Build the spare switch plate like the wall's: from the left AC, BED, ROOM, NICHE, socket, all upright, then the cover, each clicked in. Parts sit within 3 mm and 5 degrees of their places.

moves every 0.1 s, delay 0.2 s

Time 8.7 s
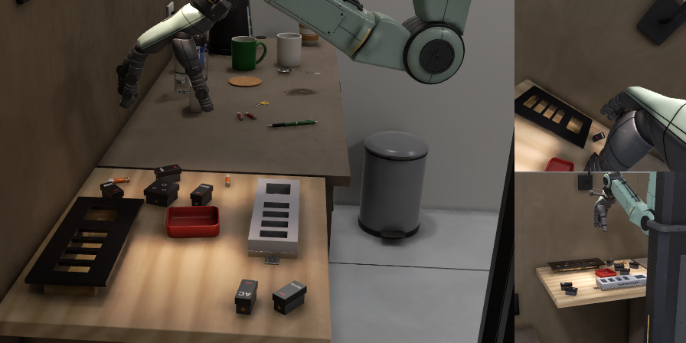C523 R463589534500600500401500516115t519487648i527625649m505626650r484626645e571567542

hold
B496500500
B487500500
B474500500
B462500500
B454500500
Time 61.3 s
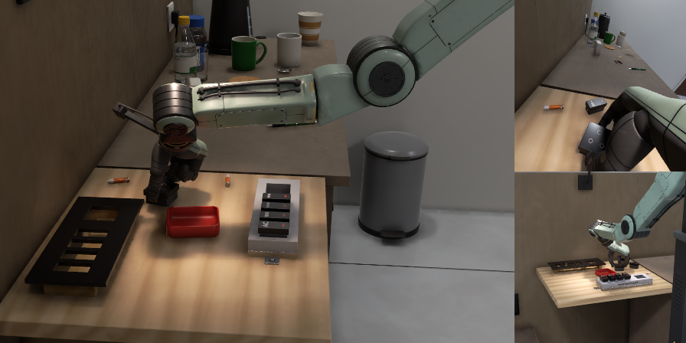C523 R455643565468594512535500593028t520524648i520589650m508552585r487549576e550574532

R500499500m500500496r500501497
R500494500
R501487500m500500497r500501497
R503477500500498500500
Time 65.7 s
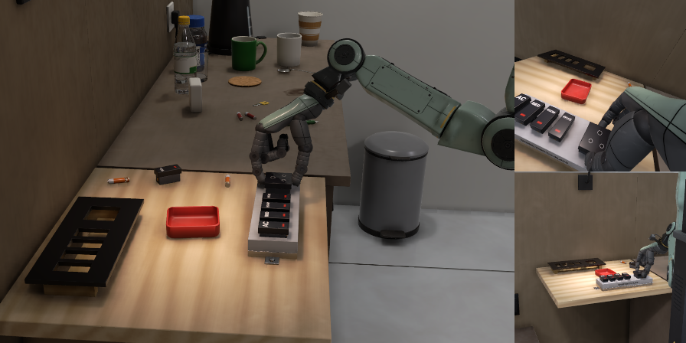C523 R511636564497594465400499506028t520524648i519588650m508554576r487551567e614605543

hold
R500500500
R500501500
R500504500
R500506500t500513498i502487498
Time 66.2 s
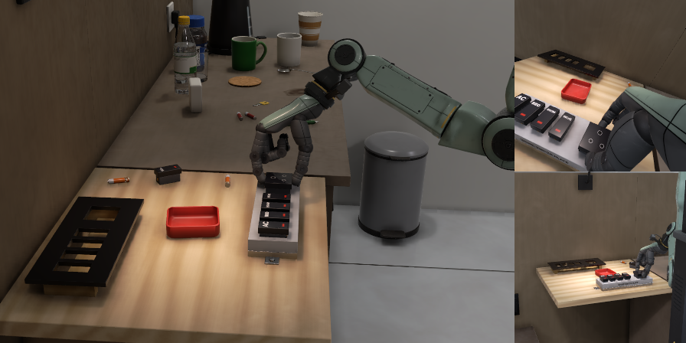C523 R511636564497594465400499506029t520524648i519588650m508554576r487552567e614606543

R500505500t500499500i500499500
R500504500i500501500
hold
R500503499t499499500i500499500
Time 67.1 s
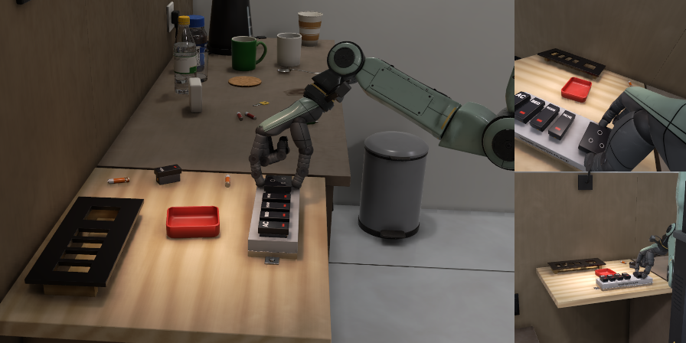C523 R511638564498594465400500506033t520521648i519592650m508554576r487552567e614606543

Rt499496500i500499500
R501498499
R501492499
R500481495501500501500t500501500m500499506r500498505
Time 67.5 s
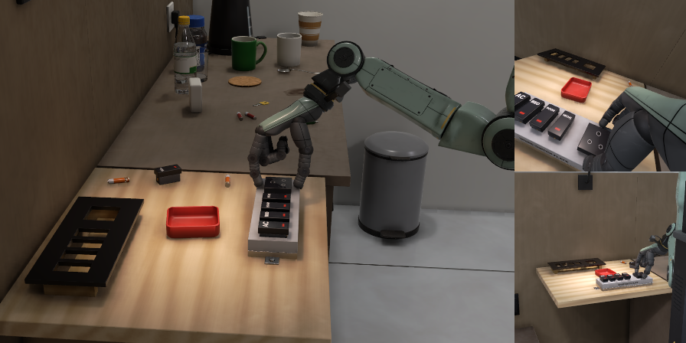C523 R511637564498594465400500506039t520517648i519594650m508554576r487552567e614606543

R499473487503501502500i500501500m500499507r500498506
R499476476506502503500t500502500m500500507r500499506
R499487463508502505500m500500507r500499507
R499495455509501506500m500499506r500499506
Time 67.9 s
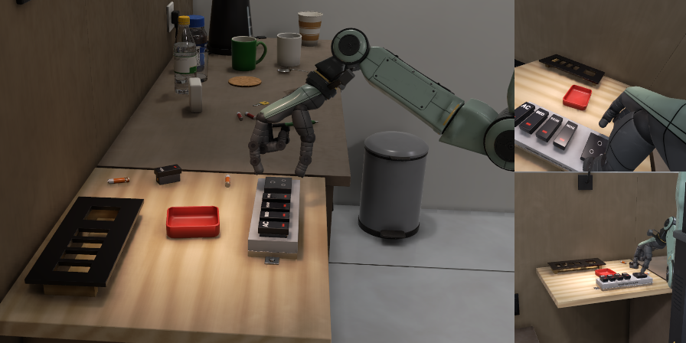C523 R511629560495595469400497507038t519516648i519594650m508553582r487550572e615606542

R499498456509501506500m500499504r500499504
R498499460509501506500
R498500462509501506500m500500501r500500501
R499500462508501506500
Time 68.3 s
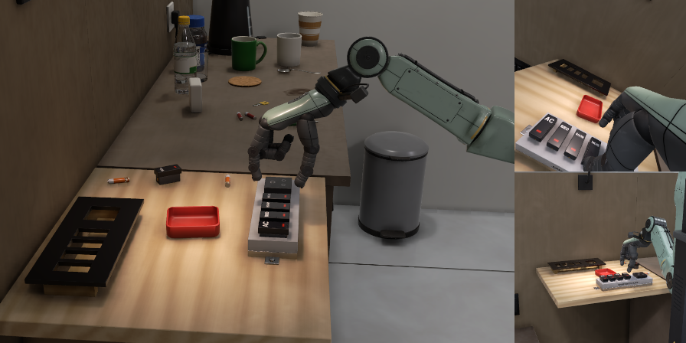C523 R510626540485598485401487508037t519517648i519595650m508552589r487548579e627606536

R500501462508501505500
R499500462508500505500
R499500470506500505500
R499501482503500503500
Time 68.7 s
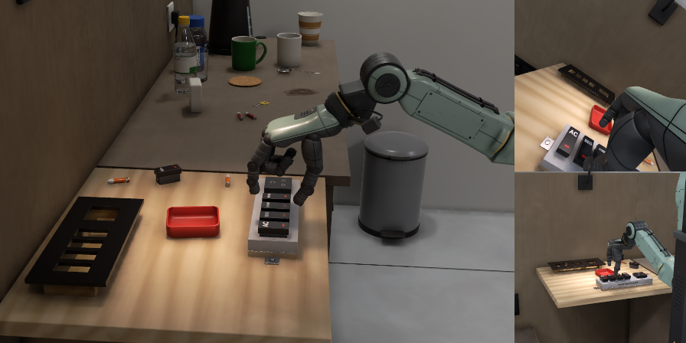C523 R510626524477597499403477507037t519517648i519595650m508552589r487549579e633606537

R500501492501500501500
R500500498
R500500499500499500500
hold
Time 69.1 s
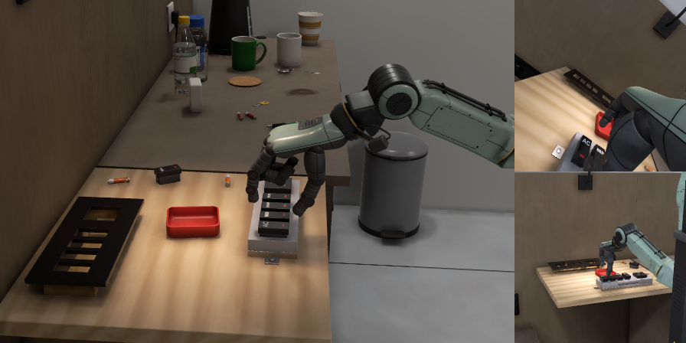C523 R509626519474597502404474507037t519517648i519595650m508552589r487549579e633606538

hold
Rt508504501i500506500m500500502
Rt539524498i502529497m499501521r500499510
Rt561550482i506549487m497540556r498513544
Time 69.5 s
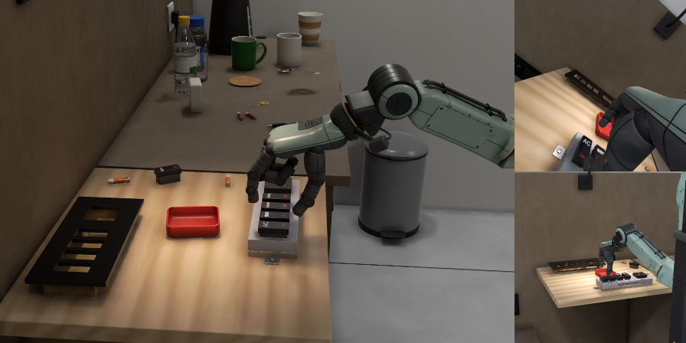C523 R509626518474597502404474506037t519517648i519595650m508552589r487549579e633606538

Rt553571461i511557475m497603547r493566562
Rt516577447i510541475m499623504r491617527
Rt485559458i508521485m501584474r494600492
Rt482530478i505511490m501521487r498550477
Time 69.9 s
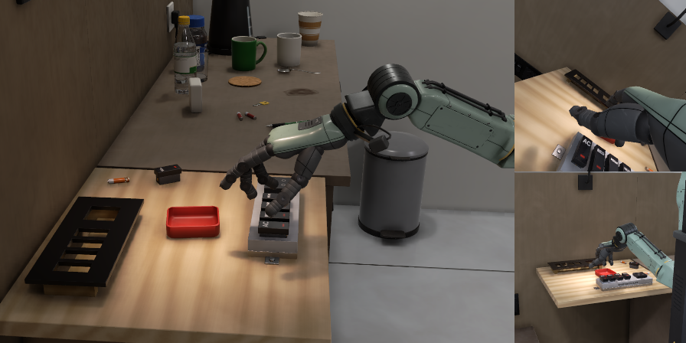C523 R509626518474597502404474506044t589593611i530660627m505651646r480618645e633606538

Rt489509495i501500500m500499500r500514488
Rt498490508i492472522m499473516r500494505
Rt493473515i488433534m500414513r503439522
Rt481458514i491410524m502387472r507392496
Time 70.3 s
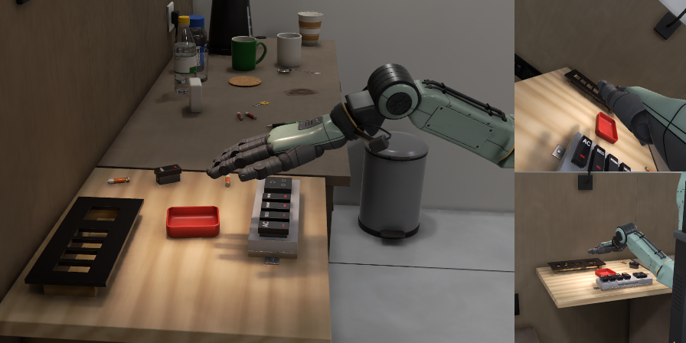C523 R509626519474597502404474506028t571622590i533666622m505673632r478668622e633606538

Rt467449501i498423506m503419447r508401448
Rt469461492m502469452r505450440
Rt478474492
Rt490490496i501496499m500498493r500500491
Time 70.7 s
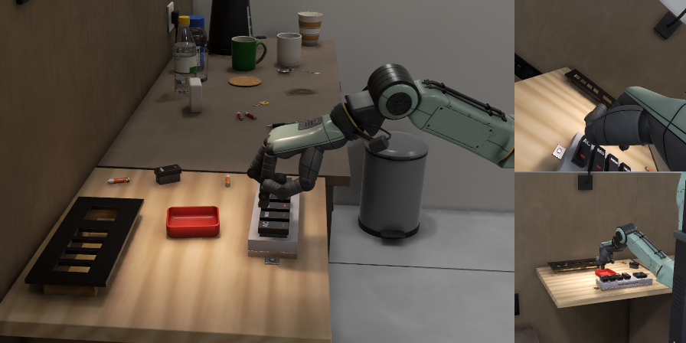C523 R509626518474597502404474506000t540565602i522563651m507554597r486548590e633606538

Rt493497496i501496499r500501496
R500505500t497500498i500497499
R500512500t498499498r500500499
R500516500t499500498
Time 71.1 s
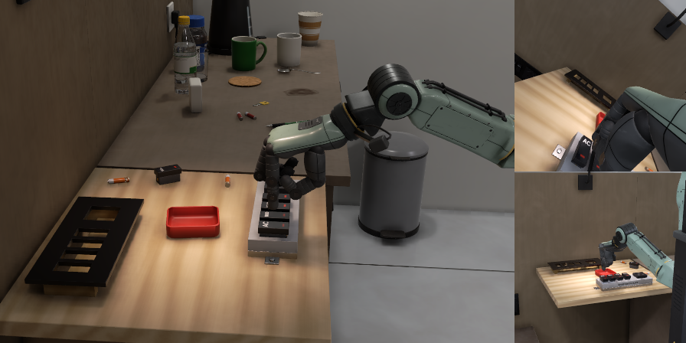C523 R509627518474597502404474506000t529553599i523560650m507552590r486549580e633606538

R500515500
R501514501
R503514501
R504513500
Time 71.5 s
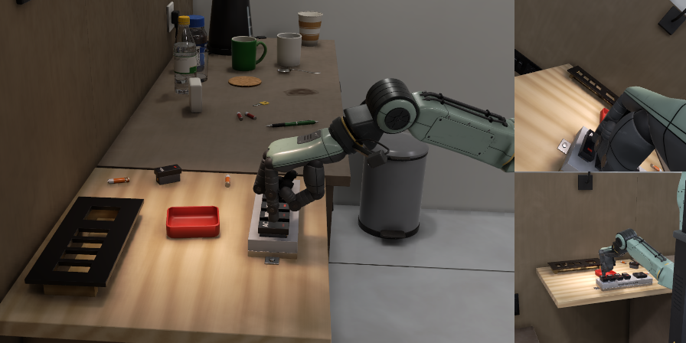C523 R509633518474597502404474506000t527553597i523558649m507552590r486549580e635606538

R505516501i500498499
R505518501i501496499
R504520501i501497499
R501515501i501493498
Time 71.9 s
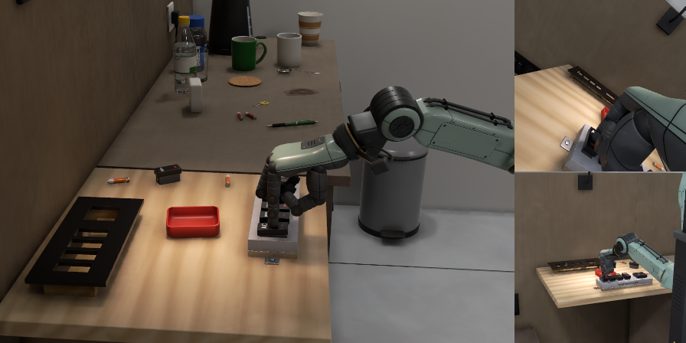C523 R510635518472596501404472506000t527553597i522561650m507552590r486548580e638605539

R499512501i501495499
R497506500
R497498500i501494498
R498491506
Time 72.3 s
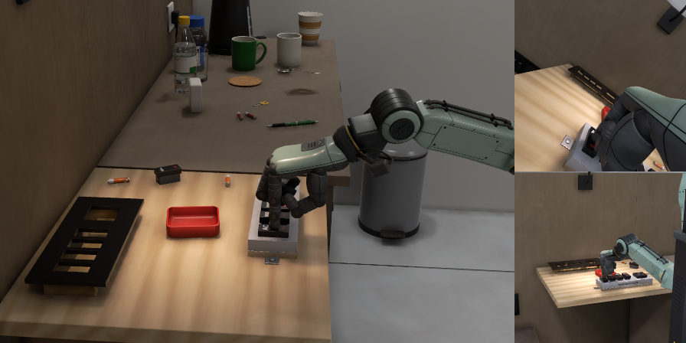C523 R510636519472596501404472506000t527553596i523559649m507552590r486548580e638606539

R500485517i500498499
R502491521i500501500
R502503519i500502501
R502510513
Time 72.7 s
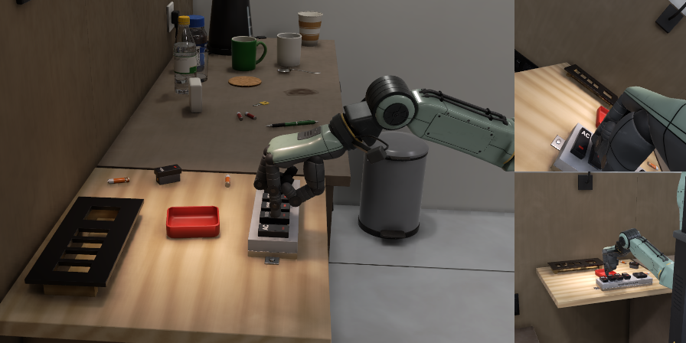C523 R510632523474597502404474506000t527552597i523555648m507552590r486548580e636606538

R502513505
R503513501
R506517501
R505518502
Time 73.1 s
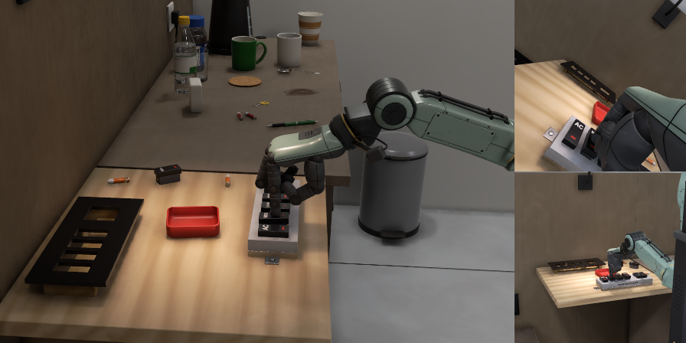C523 R510634528473596501404473506000t527553597i523558649m507552590r486548580e639605538

R504518502i500498499
R501515501
R499511501i499499500
R498505501i499500500
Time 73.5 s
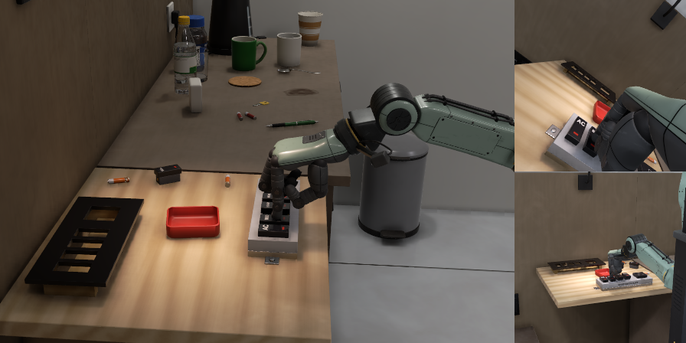C523 R511636528471596501404471506000t527553596i523558649m507552590r486548580e640605538

R497497501
R498491508i499500500
R500486517
R502492521i500501500
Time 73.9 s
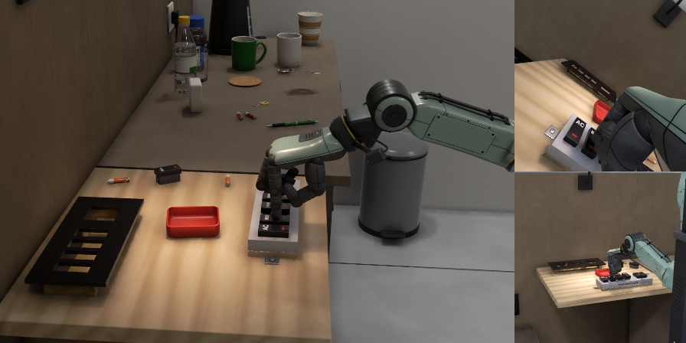C523 R510635528474597501404474506000t527553597i523557649m507552590r486548580e638606538

R502502519
R502511512500501500500
R502514505
R503513501
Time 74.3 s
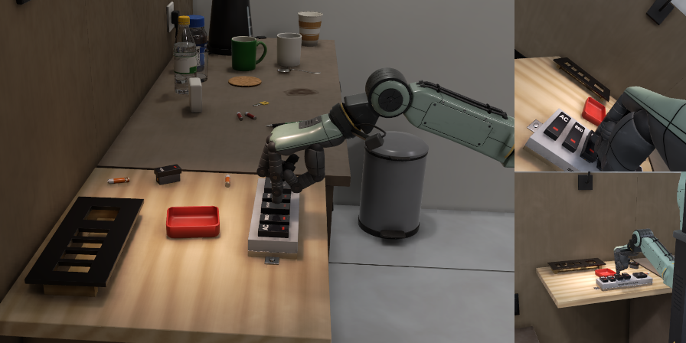C523 R511633537474597501404474506000t527552597i523557649m507552590r486548580e638606536

R505516501i499502501
R505518501i499502501
R503516501
R502515501i500499500
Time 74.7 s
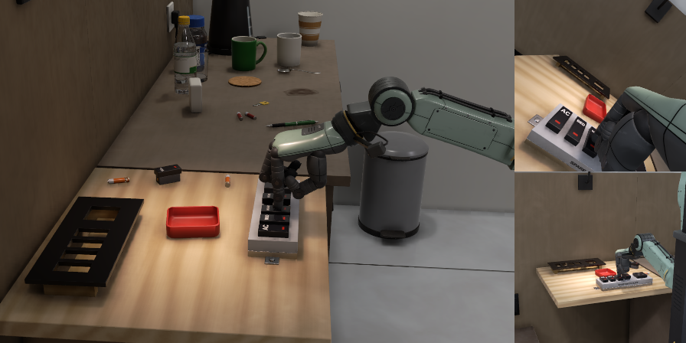C523 R512636537472596501404472507000t527553597i523559649m507552590r486548580e641605536

R499512501
R497505501
R496498501i500499500
R497491507i500499500
